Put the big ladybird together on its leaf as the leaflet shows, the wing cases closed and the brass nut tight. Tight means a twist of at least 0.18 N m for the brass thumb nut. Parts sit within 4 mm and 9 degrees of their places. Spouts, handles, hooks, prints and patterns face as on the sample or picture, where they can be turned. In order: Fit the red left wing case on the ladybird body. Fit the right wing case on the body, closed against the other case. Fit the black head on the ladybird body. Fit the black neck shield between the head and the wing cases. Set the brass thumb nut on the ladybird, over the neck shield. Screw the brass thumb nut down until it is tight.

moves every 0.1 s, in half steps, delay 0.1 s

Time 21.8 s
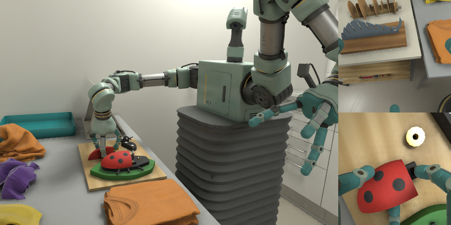C514 R435603497499597526591512459063t500460646i535520647m466520647e440542552 L557545373430562464439474575142t500582647i571459647m429459647e558459421

R500498503t500513500m508496501
hold
Rm509495501
Rt500506500m510494499
Rt500507499m510493498
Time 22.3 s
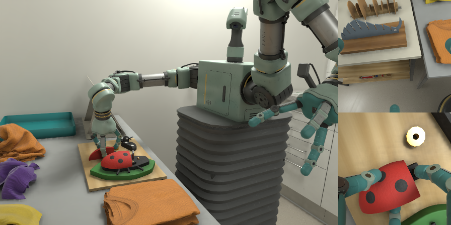C514 R435603497499597525591512460052t500471647i535520647m472517648e440542552 L557545373430562464439474575142t500582647i571459647m429459647e558459421

Rt500509499
Rt500510498
Rt500511496m508492498
Rt500511495
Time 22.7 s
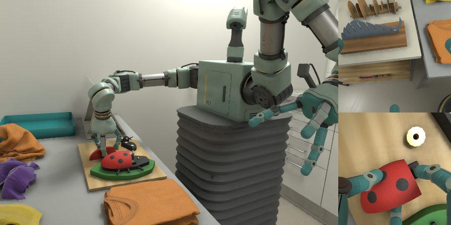C514 R435602497498597525591512459050t500473648i535520647m474518649e440542552 L557545373430562464439474575142t500582647i571459647m429459647e558459421

Rt500510494
hold
hold
hold
